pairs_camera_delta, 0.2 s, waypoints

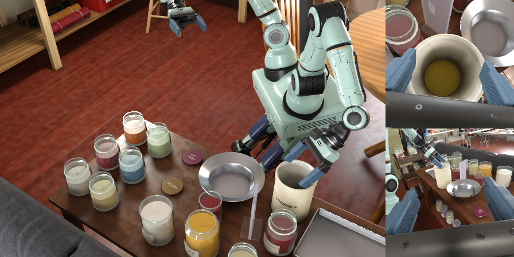R -7 -368 1530, 39 66 -65, -92 22 -33, 94. L 308 123 1219, -63 68 38, -24 -64 73, 94. Camera 1090, -3 -75 -66

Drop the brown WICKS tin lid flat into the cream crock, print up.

L: position x=+0 y=+0 z=+0
